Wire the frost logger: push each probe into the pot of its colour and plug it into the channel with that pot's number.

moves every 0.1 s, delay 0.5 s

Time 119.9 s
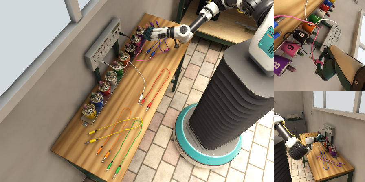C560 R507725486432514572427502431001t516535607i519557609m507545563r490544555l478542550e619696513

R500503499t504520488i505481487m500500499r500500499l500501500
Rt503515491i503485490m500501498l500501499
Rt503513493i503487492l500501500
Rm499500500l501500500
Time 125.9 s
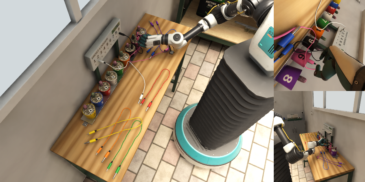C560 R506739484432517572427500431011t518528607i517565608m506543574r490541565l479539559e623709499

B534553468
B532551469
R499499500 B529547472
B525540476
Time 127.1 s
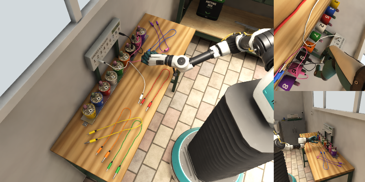C560 R512739452450517585414500449011t518528607i517565608m506543574r490541565l479539559e631709444

hold
hold
hold
hold
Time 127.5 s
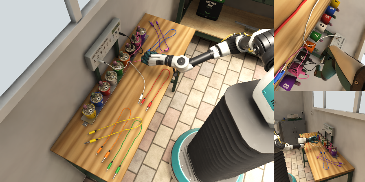C560 R513739454450517585414500449011t518528607i517565608m506543574r490541565l479539559e631709444

hold
R503500501498504500500
R506502504495508501500
R509504508493513502500
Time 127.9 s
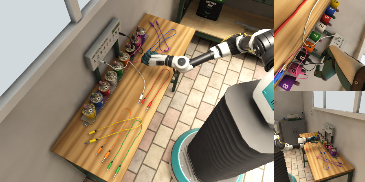C560 R513739452450517585414500449011t518528607i517565608m506543574r490541565l479539559e631709443

R512505511491516502500
R514506514489520502500
R515507515487522503500
R516508516487523503500
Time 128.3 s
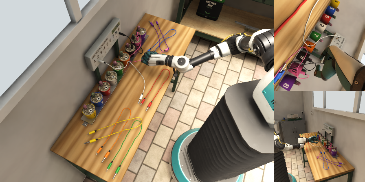C560 R514740453453519586412499452011t518528607i517565608m506543574r490541565l479539559e632710442

R517508517487523502500
R517507518487523502500
R517508518487523503500
R517507518487523503500
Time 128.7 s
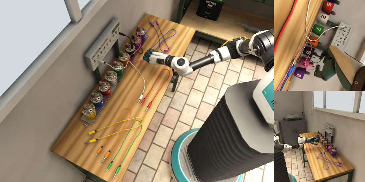C560 R520743459474531592403490476011t518528607i517565608m506543574r490541565l479539559e631715437

R517507518487523503500
R517507519487523503500
R517507519487523502500
R517507520487523502500
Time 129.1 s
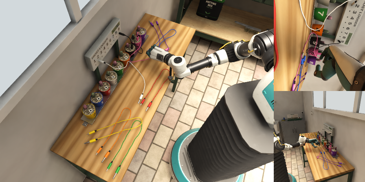C560 R528747467503548587402485512011t518528607i517565608m506543574r490541565l479539559e628716436

R517507519487522503500
R516506518488520502500
R515505516490518502500
R511504512492515502500
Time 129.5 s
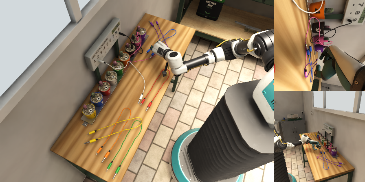C560 R537752475527565571412487546011t518528607i517565608m506543574r490541565l479539559e623713440

R508502508494511501500
R504500504497506500500
hold
hold
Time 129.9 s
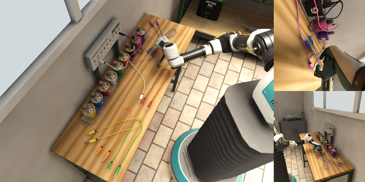C560 R544756482544577546431495572011t518528607i517565608m506543574r490541565l479539559e620705448

hold
R500507497500500500500
R500516496500501500500
R500518496
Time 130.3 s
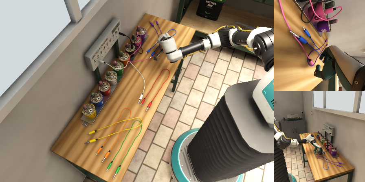C560 R547758485548581534442500581011t518528607i517565608m506543574r490541565l479539559e619702450

R499514497
R499511498
R500509498
R501505499
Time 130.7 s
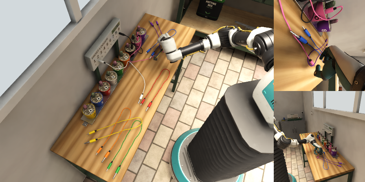C560 R548760485548581534442500581011t518528607i517565608m506543574r490541565l479539559e618706447

hold
hold
R501503500
hold
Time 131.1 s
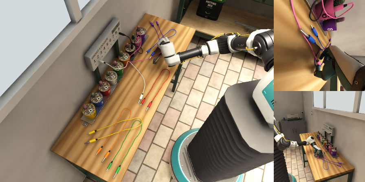C560 R547766484548581534442500582011t517529606i517565608m506543574r490541565l479539559e617710443

R501504500
Rt503500502
hold
hold
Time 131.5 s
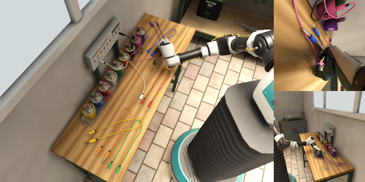C560 R547767484548581534442500582011t516529605i517565608m506543574r490541565l479539559e617710442

Rt502499501i500495500
hold
Rt501499501
Ri500495500
hold
Ri501496501
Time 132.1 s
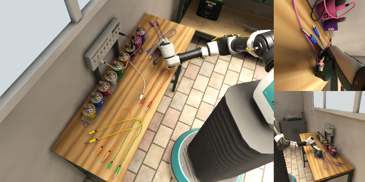C560 R547767484548581534442500582011t516529605i517565608m506543574r490541565l479539559e617710442

Ri501496501
Ri501496501
R502504499i500495500
Ri500495500
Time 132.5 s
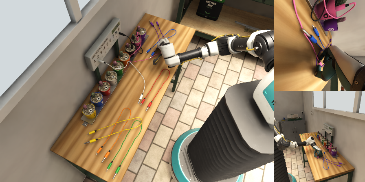C560 R547767484548581534442500582009t516528605i518560607m506543574r490541565l479539559e617710442

Ri500495500
hold
Ri501496500
Rt502503500i500498499
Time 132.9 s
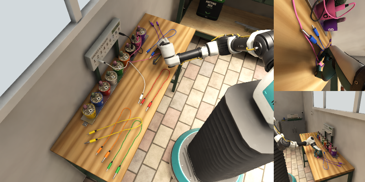C560 R547767484548581534442499582007t516528606i519556608m506543574r490541565l479539559e617710442

Rt503512496i502490494m500500497r500500498l500501498
Rt504519492i504484489r500500497l501500497
Rt504521489i504481486m500500497l501501497
Rt504520488i505479485m500500497r500500497l501501497
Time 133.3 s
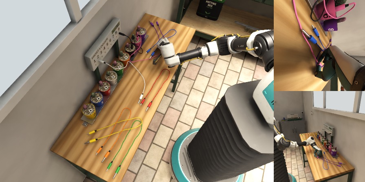C560 R547767484548581534442500582005t516528606i519553607m507543574r490541565l479539559e617710442

Rt504521487i505478484m500500497r500500497
Rm500500497l500500498
Ri505477483m500500497r500500497l500500498
R501505500
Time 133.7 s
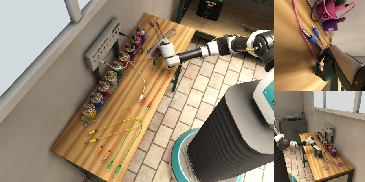C560 R547767483548581534442500582002t515532607i519554608m507544571r490541563l479539557e617710442

R496501497m500500497r500501497l500501498
R492497493
R491489492t505521485i506476481m500500497l500501498
R493480493t505522485m500501498r499501499
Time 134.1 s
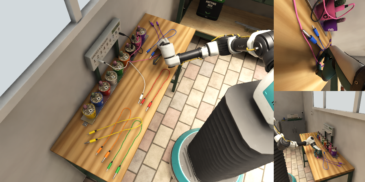C560 R547766483548581534442500582001t515533607i519555609m507544568r490541560l479540554e617710442

R495474493499498499500t504518488i505479484m500501498r499501499l500501499
R495473491497495497500t503514491i504482487m500501498r500501498l500501499
R492472487494490495500t503511493i503485490r500501499
R488471483491486493500r500501499
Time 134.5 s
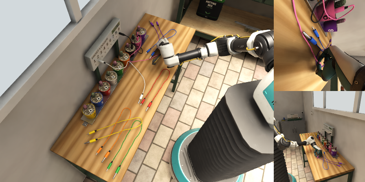C560 R545765482548581534442500582001t515533608i519554610m507544564r490541557l478541552e615711441

R485471479489482492500
R483472476489479491500t503514492i503483488m500500501r500501500
R483473475489477491500t503512493i503484489
R482474475490476493500i503485490
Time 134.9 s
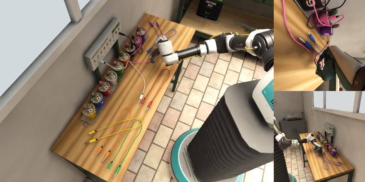C560 R542756479548581534438504579002t516533608i519554610m507545562r490542556l478542550e615706447

R481474475491475494500i503484489l500500501
R480475476492475495500i503485490
R479477477492475496500t501512493
R479479477493474497500t501513492i503485490
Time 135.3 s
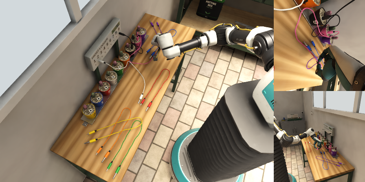C560 R536745470549580535421523557002t516533608i519554610m507545562r490543555l478542550e611697453

R478480477494473498500t501512492i503486490
R478481478496473499500t501514491i503484489
R478483479496473501500t501517490i504482487
R477484480497473502500t502519488i505481485
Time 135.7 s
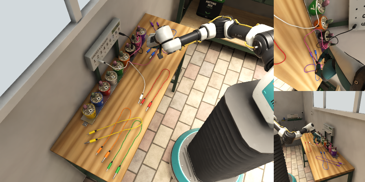C560 R528734461541581542409536521002t518533608i519553610m507545562r490544556l478542551e607690457

R476485481498473503500t502521486i505479483
R475487481499473503500t502523484i505477481
R475488481500473504500i506477480
R475490482500474505500
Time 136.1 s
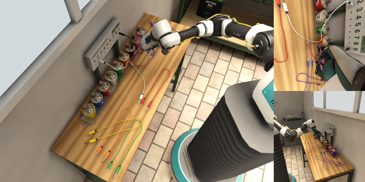C560 R518727452526583549409539482002t517533608i519553610m507545562r490544556l478542551e602690456

R475490483501473507500
R474491485502474508500
R469493487502475508500
R464494492502477508500
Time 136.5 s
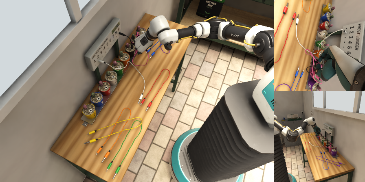C560 R507721445502585553422535447002t517533608i519553610m507545563r490544556l478542551e596694451

R459497503502484506500
R458500513501493503500
R464502514
R475501511
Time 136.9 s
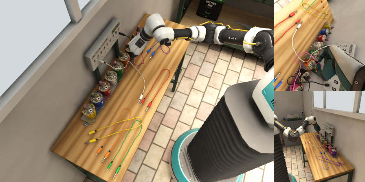C560 R495718438474583550444529422001t517533608i519553610m507545562r490544556l478542551e590697445

R488499506
R498498502
Rt501520486i505480484l501500500
Rt501515490i504483488m500501499r499500499l500500499
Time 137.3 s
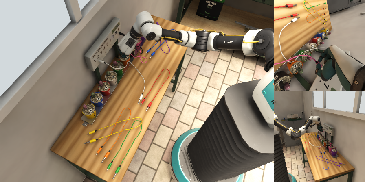C560 R477718440460580544458527413001t517533608i519553610m507545562r490544556l478542551e576698433

Rt500512492i503486490
R501498499500499500500
Rm500499500l501500500
hold
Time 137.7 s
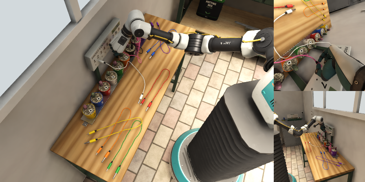C560 R472718442460580545458527413001t517533608i519553610m507545563r490544556l478542551e572697430

hold
hold
hold
R502497501499502498500
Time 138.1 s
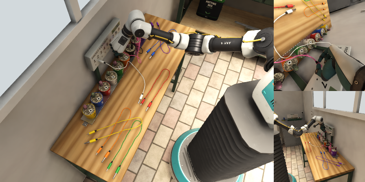C560 R472718442460580544459527413002t517533608i519553610m507546562r489543555l477542550e572697430

R503496503498503495500
R503496504497504493500t500511493i503487491m500500501r500500501
R503495504497504493500t499510493
R502496502497504495500i503487491
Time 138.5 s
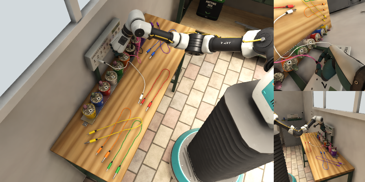C560 R472718442460580544459527413001t517533608i519554610m507545562r489543555l478542550e572697431

R502497501498503497500
R502498500499501498500t502509496i501495496l500499501
Rt503511495i502493494
Rt503512494i502491493
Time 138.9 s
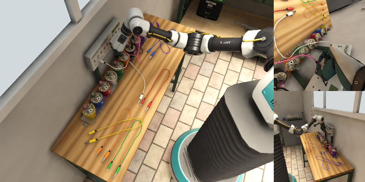C560 R473718444468584543457528414001t517533608i518554610m507545562r489543555l478542550e568694429

Rt503513493i502489492
Rt504514492i503489491
R508498496t503511494i502492494m500500501r500499501l501500501
R517498492t502502498i500503498m500500502r500500503l501499504
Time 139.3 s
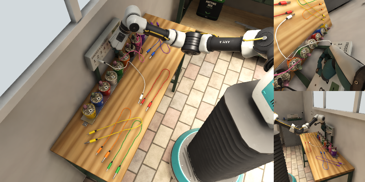C560 R473718445473587542456527415000t516537605i520548606m507545563r489543556l478542551e567692428

R522499491499505501500t501493502i498514501m500499506r500498508l501498507
R522500493499511502500t501490502i498516502m499499510r500499505l500499504
R517502495498517503500t500491502
R511503498497523504500t500496500m500500505r500500502l501500502
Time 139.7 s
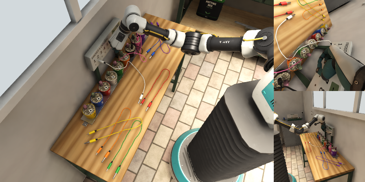C560 R475718444473587542456527415000t516538605i520548606m507545563r490543557l478541552e568693429

R508504501496526504500m500500502l501500502
R507504502496527504500
R507504503497527504500r500500501l500500501
R507505503497527504500r500499501
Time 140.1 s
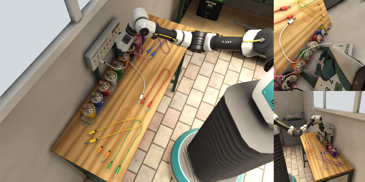C560 R482718442477587544443525421009t517530607i518563608m506544572r490542562l478540557e578698435

R506505503497527504500t500501500
R505506504497527505500r500499501l501499501
R504507505497527505500
R503507505497527504500
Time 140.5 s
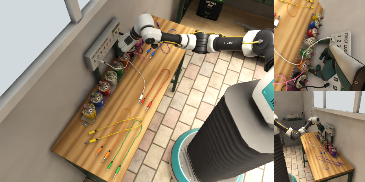C560 R485721443489588546416517448010t517529606i518565608m506544574r490541564l478540559e583702435

R502507505497527504500
R501508506497527504500
R501509507497527504500
R500509507497527505500
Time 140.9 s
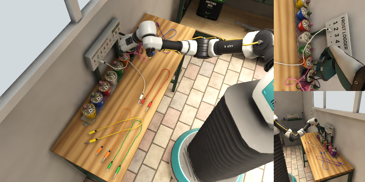C560 R488724445501590543402509484010t517530606i518565608m506544574r490540566l479539560e584707430

R500509508497526505500
R499510508497527504500
R498510509497527504500
R497511509497526504500
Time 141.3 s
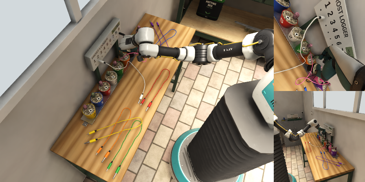C560 R488728448512593536403504523010t517530606i518565608m506544574r490540566l479539560e581710423

R497511509497527505500
R497512510497527505500
R497511510498525504500
R497510508498523503500
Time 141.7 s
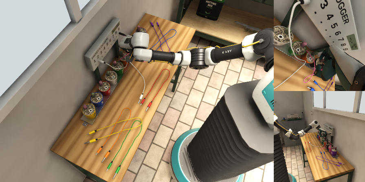C560 R488734451518595525419500559010t517530606i518565608m506544574r490540566l479539560e576709417

R498507506498519503500
R499505505498514503500
R500502503499508502500i500499500
hold
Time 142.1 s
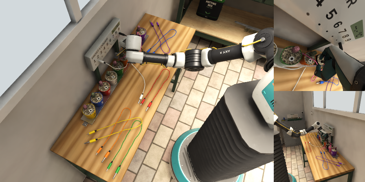C560 R486739455520597513448499585010t517530606i518565608m506544574r490540566l479539560e568705412

hold
R502498499
hold
R504498499501501501500
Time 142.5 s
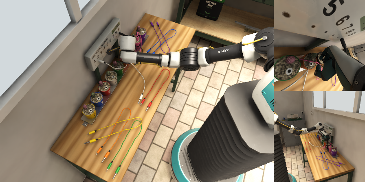C560 R485743458518598506467500594009t517530606i518565608m506544574r490540566l479539560e563700410

R510498499502503505500
R519498499503505509500
R528498500505507514500
R533499501506509518500
R532504502507511521500
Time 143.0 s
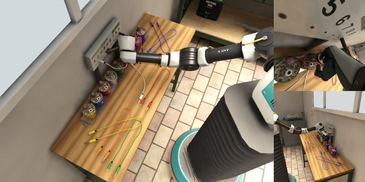C560 R485743458518598507468499595009t517530606i518564608m506544574r490540566l479539560e563700410

R528508504507512523500
R521513507507511523500
R515516510507511521500
R508518511507510518500
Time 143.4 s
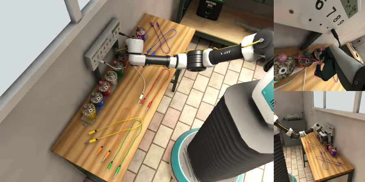C560 R494743458500599512478488597009t517530606i518564608m506544574r490540566l479539560e579712417

R502517509505507514500
R498517508503505509500
R494514507501503505500
R492513506
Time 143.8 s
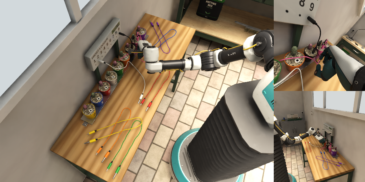C560 R503748462471592525501474597009t517530606i518564608m506544574r490540566l479539560e597719422

R493511504
R496506502
hold
hold
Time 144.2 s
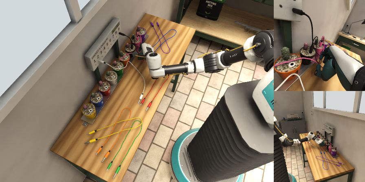C560 R501755466460586532513471595009t517530606i518564608m506544574r490540566l479539560e598720420

hold
R501498499
R501498499
R502498500
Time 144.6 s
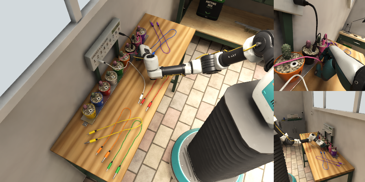C560 R499759468460586532513471595009t517530606i518564608m506544574r490540566l479539560e595720418

hold
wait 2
Rt500504500i500495500
hold
Rt500504500i501494500
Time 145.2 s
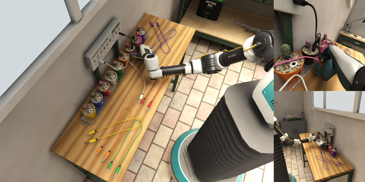C560 R500759468460586532513471595009t517530606i518564608m506544574r490540566l479539560e595720419

Ri501494499
Rt500502500i501494499
Rt500502500i500495500
Rt500502500i500495500
Rt500503500i500495500
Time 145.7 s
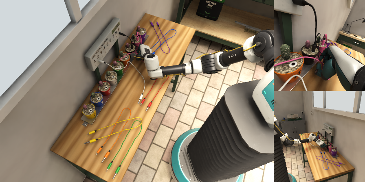C560 R500759468460586532513471595003t517534606i518560608m506543574r490540566l479539560e596720419

Rt500503500i501495499
Rt500505499i501495498
hold
Rt501504497i501496497l500500499
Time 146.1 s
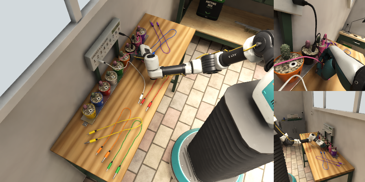C560 R500759468460586532513471595000t517536607i519553608m506543574r490540566l479539560e596720419

Rt501509495i502491494m500500497r500500497l500500498
Rt502513492i503487491l501500497
Rm500500497r500500497
Rm500500497r500500497l501501497
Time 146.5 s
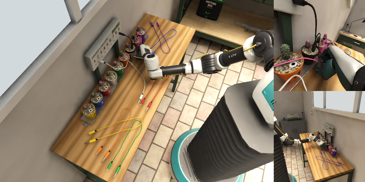C560 R500759468460586532513471595000t518537607i519552609m506543574r490540566l479539560e596720419

Rt501513493m500500497
Rm500500497r500500497l500500498
Rm500500497r500501497l500500498
R501495499m500500497l500500498
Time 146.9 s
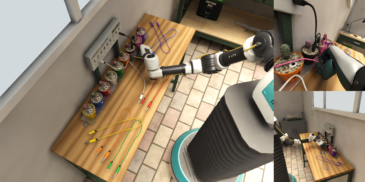C560 R500759468460586532513471595000t519538606i519550608m506544571r490540563l479539557e596720419

R504487500m500500497r500501497l500501498
R507479501m500500497l500501498
R508473501m500501498r500501498
R508472501m500501498l500501499
R509471501r500501499l500501499
R508475501r500502499l500501499
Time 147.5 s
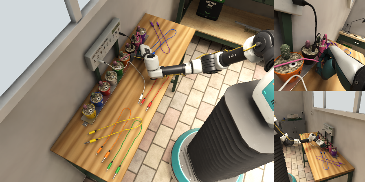C560 R500758468460586532513471595000t519538606i519550608m506544566r490541559l479540553e596720420

R505485500
hold
R500498499501500500500
hold
